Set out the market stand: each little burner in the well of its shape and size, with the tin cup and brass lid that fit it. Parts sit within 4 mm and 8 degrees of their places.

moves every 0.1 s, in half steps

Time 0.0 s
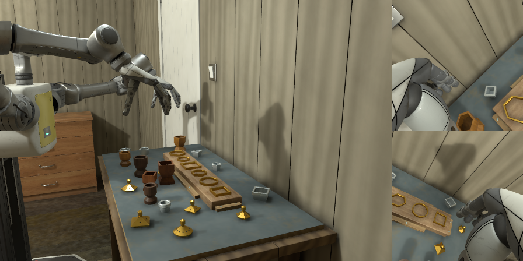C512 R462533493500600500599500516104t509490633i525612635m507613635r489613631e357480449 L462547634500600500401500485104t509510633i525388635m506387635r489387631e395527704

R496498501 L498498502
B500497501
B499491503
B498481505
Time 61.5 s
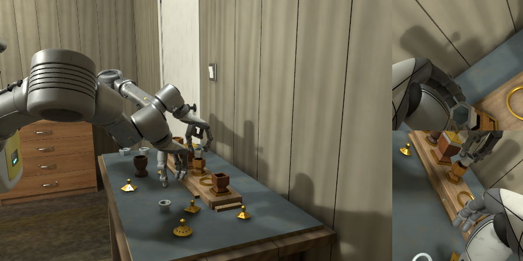C512 R481585485501600500553500585061t512512634i526589635m507590635r489543571e446506381 L502578546500600500406500466035t514476634i526425635m507426635r489454560e408517594

R464554487499480502500 Lt500491498
R479546494499488502500 Lt500490499
R490530498 Lt500490499
R496514500 Lt500490499
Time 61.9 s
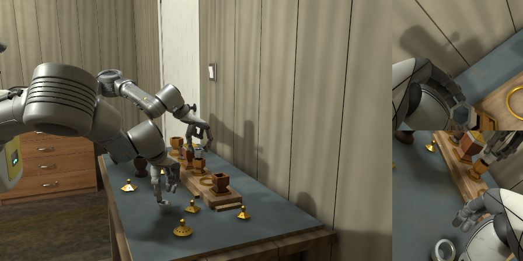C512 R475596482500600500541500591061t512512634i526589635m507590635r489543571e446511379 L502578546500600500406500466035t514477634i526425635m507426635r489454560e408517594

R497504501 Lt500490498
Lt500490498
Lt500490498
Lt500491498
Lt500491498
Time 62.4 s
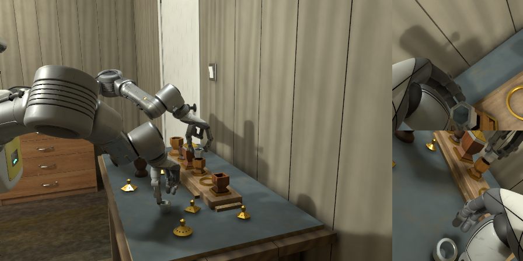C512 R475597482500600500541500591061t512512634i526589635m507590635r489543571e446512379 L502578546500600500406500466035t514477634i526425635m507426635r489454560e408517594

Lt500491498
Lt500490498
Lt500490499m499505499
Lt500491499
Lt500491498
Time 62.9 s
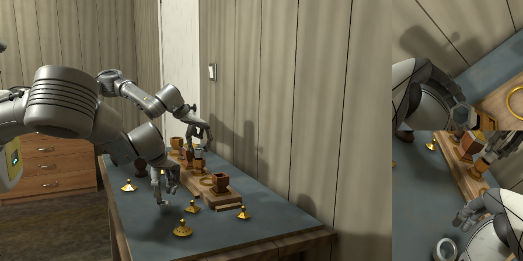C512 R475597482500600500541500591061t512512634i526589635m507590635r489543571e446512379 L502578546500600500406500466035t514477634i526425635m507425636r489454560e408517594

Lt500490498
R497500501t500502500i500497500m500497500 L497500501t500490498
R496506500t501504500i500495500m500495500 L496504500t500491498
R496512499t501504500i500495500m500495500 L496508500t500491498
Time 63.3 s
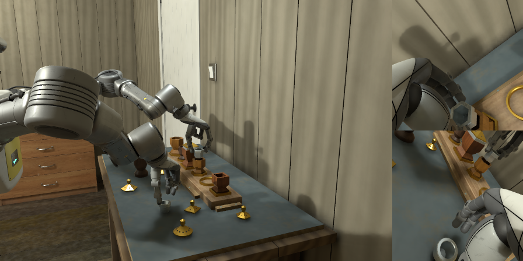C512 R475598482500600500541500591057t513514634i526586635m507587635r489543571e447512379 L502579546500600500406500466035t514476634i526425635m507426636r489454560e408517594

R496518499t501504500i500495500m500495500 L496512500t500491498
R496518500t501504500i500495500m500495500 L496514500t500491498e503506497
R497516501t501504500i500495500m500495500 L497514501t500491498
R497512501t501504500i500495500m500495500 L497512501t500491498
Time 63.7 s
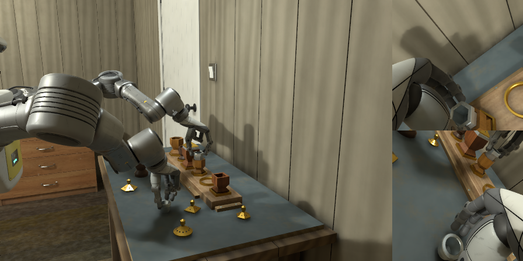C512 R475602482500600500541500591046t513519634i526580636m507581635r489543571e447515379 L502582546500600500406500466035t514477634i526425635m507426636r489454560e408518594

Rt501504500i500495500m500495500 L497512501t499491498
R496502500t501504500i500495500m500495500 L497508501t499491499
Rt501504500i500495500m500495500 L496504500t499491499
Rt501505500i500495500m500495500 L496502500t499491499
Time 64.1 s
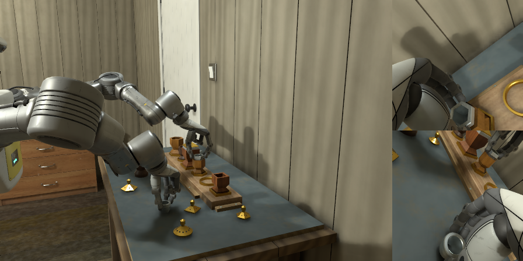C512 R475603482500600500541500591036t514523634i526574636m507575635r489543571e448516379 L502584546500600500406500466035t514477634i526425635m507426636r489454560e408520594

Rt500501500i500499500m499500500 Lt499490498
Rt500505499i500498499m500499499r500500499 Lt499490498
Rt501510498i499496499m500497499r500500497 Lt499491498
Rt501509498m500496499 Lt499491498
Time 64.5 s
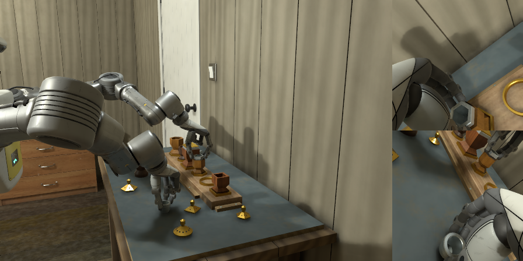C512 R475603482500600500541500591034t514524634i526574636m507574635r489544570e448516379 L502584546500600500406500466035t514476634i526425635m507426636r489454560e408520594

Rt501509499i499494499m500495499r500500497 Lt499491498
Rt500508499r500500497 Lt499491498
Rt500509499r500500497 Lt499491498
Rt500510498r500500497 Lt499491498
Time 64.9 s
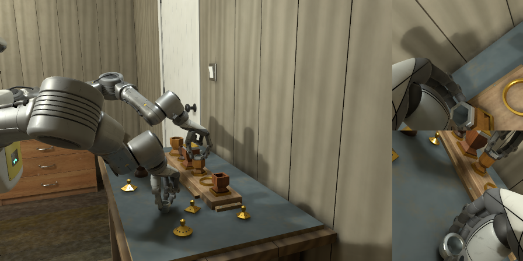C512 R475603482500600500541500591033t514524634i526573636m507573635r489544566e448516379 L502584546500600500406500466035t514477634i526425635m507426636r489454560e408520594

Lt499494500i500502500m500503499
Rt500510498r500501497 Lt500499500i500501500m500501500
Rt500509498r500501497 L497500501t500501500i500499500m500499500
Rt500509498
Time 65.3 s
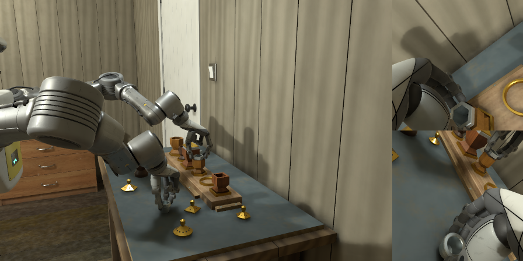C512 R475603482500600500541500591033t514524634i526573636m507573635r489544562e448516379 L502584546500600500406500466037t514478634i526425635m507425636r489454560e408520594

R497494501t500509498r500501498 L497496501i500499500m500499500
R497484501t500509499 L497484501t500501500i500499500m500499500
R499472508t500509499r500502499e501476509 L495468502t499504500i500496500m500496500
R499460525500502500500t500510499e508470524 L492446505500502500500t499508500i500492500m500490500r500502504
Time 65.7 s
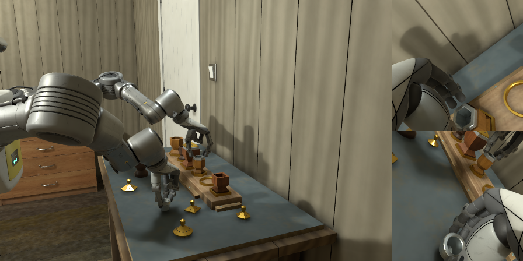C512 R475600482500600500541500591033t514524634i526573636m507573635r489546560e447514380 L502582546500600500406500466041t514479634i526422635m507423636r489454560e408519594

R501454548t500510498 L483430517t498510500i500489500m500488499r500501506
R503454572498506499500t500510498 L466426532500502500500t498510500i500488500m500488499r500501506
R504454591498510499500t500510498 L452434548500506500500t498510500i500489500m500489500r500501506e453458546
R505454600500512500500t500509498 L438452562500508500500t499508500i500491500m500491500r500501505e439464558
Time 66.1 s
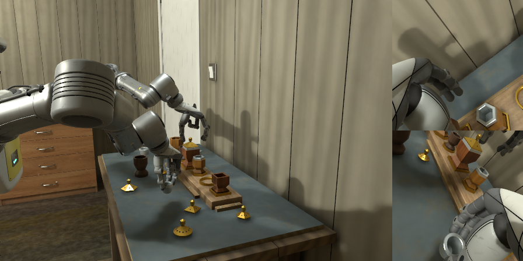C512 R476591497500600499545501589033t514524634i526573636m507573635r489547560e453509392 L496567552500600500405501469068t512492634i526408636m507408635r489456567e400510601

R505456600501514498500t500509498 L428470571499508502500t499504500r500501504
R506458598501514498500t500509498 L423484573499510502500
R508456597501514498500t500510498e522480594 L422496575499510502500
R508456597501514498500t500510498e516476600 L422504575499510502500
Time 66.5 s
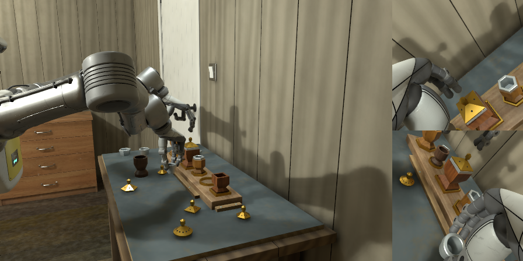C512 R478582518499600499554501584033t514524634i526573636m507573635r489547560e459505411 L480563567500600500403501475077t511496634i526403636m507402635r489457571e383507616

R506456596501516498500t500509498e511480600 L422512575499510502500
R504458598501516498500t500509499e507486601 L423514574500510500500
R506456596501514498500t500509499e500486601 L424516572500508500500
R506456596503514499500t500510499e494484600 L424516572499508502500
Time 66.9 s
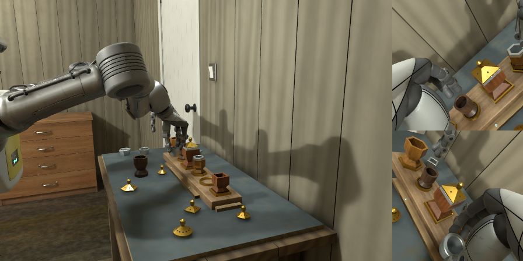C512 R480573540500600499563501577033t514524634i526573636m507573635r489547560e460500433 L464566584501600500402501482077t511496634i526403635m507402635r489457571e362508628

R507458595503514499500t500510498e487484602 L426518572499510502500
R507460595501516498500t500510498 L426516572501510503500
R508462597501516498500t500510498 L426516570501510503500
R509468600501514498500t500509498 L426516570499510502500
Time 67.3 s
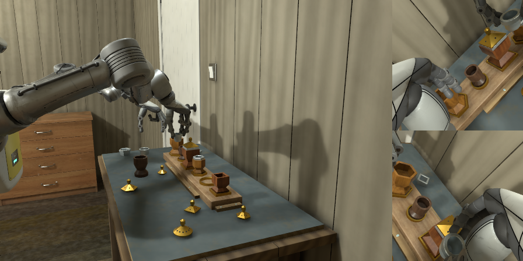C512 R482564562499600499572501569033t514524634i526573636m507573635r489547560e456497455 L448570600500600500401500490077t511496634i526403635m507402635r489457571e341509634

R509478600501514498500t500509498 L424516570500510500500
R508492597501514498500t500509498e461524614 L424516570500508500500
R508510591503514497500t500510498e459536608 L427516569500508500500
R508534574503512497500t500510498e465550594 L427518569499510502500
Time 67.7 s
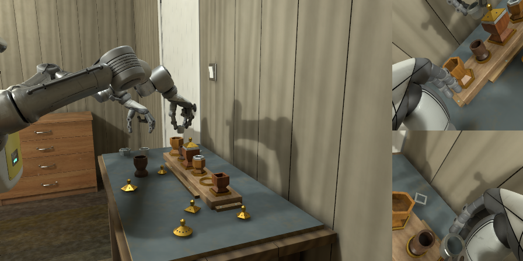C512 R483563584499600499579501562033t514524634i526573636m507573635r489547560e448501479 L431574616501600500400501497077t511496634i526403635m507402635r489457571e320509634

R506552552501508496500t500509498 L427524569499510502500
R506560530t500509498 L430530567502510501500
R504558512501502498500t500509499 L433536564502508501500
R502540501t500509499 L438546558500506500500
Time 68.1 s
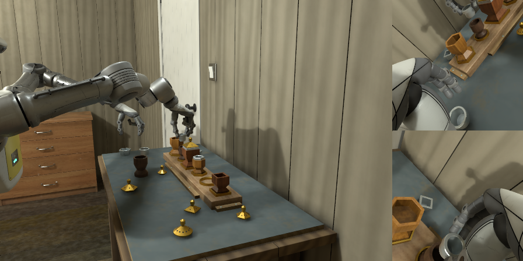C512 R484575592499600499581501558033t514524634i526573636m507573635r489547560e444511490 L416581631500600500400500504077t511496634i526403635m507402635r489457571e305508631

R500524496t499510499 L446554548499504502500
R500510496503500499500t500510498 L462556533501504503500
Rt499510498 L478550517502502501500
Rt499510498 L492534505
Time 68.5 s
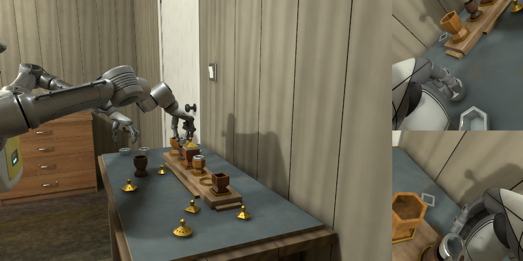C512 R484578592500600500581500558033t514524634i526573636m507573635r489547560e445513489 L408592639500600500400500507077t511496634i526403635m507402635r489457571e302509631

Rt499509498 L498518499
Rt499509498 L499508497
Rt499509498
Rt499510498
Rt499510498
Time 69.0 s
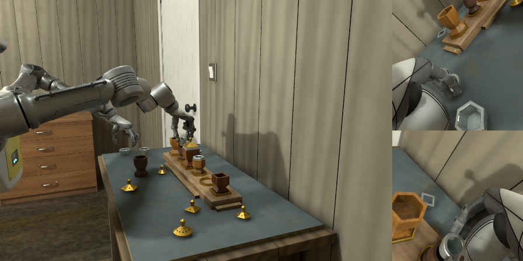C512 R484578592500600500581500558033t514524634i526573636m507573635r489547560e445513489 L407596640500600500400500507077t511496634i526403635m507402635r489457571e302510631

Rt499509498
Rt499509498
R498498493t499509498 L500496494
Rt499509499
Rt499509499 L500496494
R500498496t499510498
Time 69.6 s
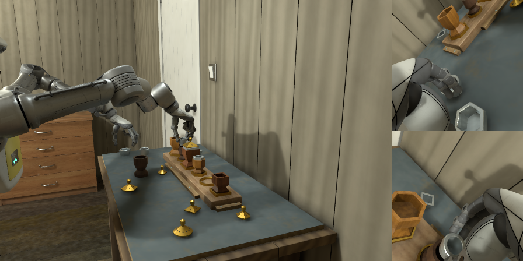C512 R485578592500600500581500558033t514524634i526573636m507573635r489547560e445513489 L408596639500600500400500507077t511496634i526403635m507402635r489457571e302510631

Rt499510498 L499498497
Rt499510498 Lt500501500
R499500497t499509498 L499502497t500497500i500504500m500504500
R501504498t499509498 L499510497t501496500i500505500m500505500
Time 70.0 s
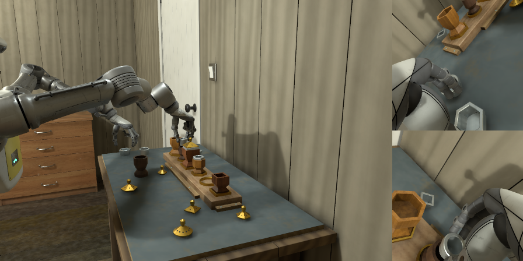C512 R485578592500600500581500558033t514524634i526573636m507573635r489547560e445514489 L408596639500600500400500507076t511496634i526404635m507403635r489457571e303510631

R501508498t499509498 L501516498m500505500
R499514497t499510498 L501522498t501496500i500505500m500505500
R497516497t499510498 L499522497t501496500i500505500m500505500
R497516497t499509498e496510511 L500518496t501496500i500505500m500505500
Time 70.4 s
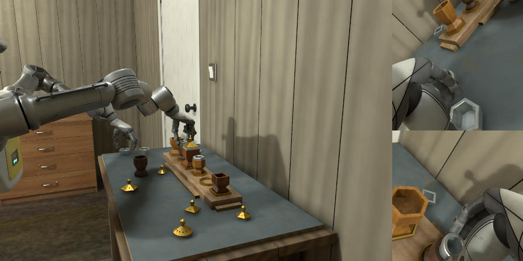C512 R485582592500600500581500558033t514524634i526573636m507573635r489547560e446516489 L408601640500600500400500507064t512490634i526411635m507410635r489457571e304511632

R499514497t499509499 L499510497t501496500i500505500m500505500
R499510497t499509499 L499504497t501496500i500505500m500505500
R500508496t499510498 L499502497t501496500i500505500m500505500
R500504496t499510498 Lt501496500i500505500m500505500
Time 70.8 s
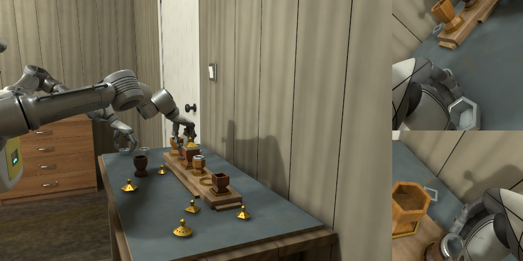C512 R485585592500600500581500558033t514524634i526573636m507573635r489547560e445517490 L408603639500600500400500507052t513485634i526417636m507417635r489457571e305512632

Rt499510498 Lt501496500i500505500m500505500
Rt499509498 Lt500501500i500501500m500502500
R497498497t499509498 Lt500495500i499502500
Rt499509498 Lt501490499i499503499m500503499r500500497
Rt499509498 Lt501489499
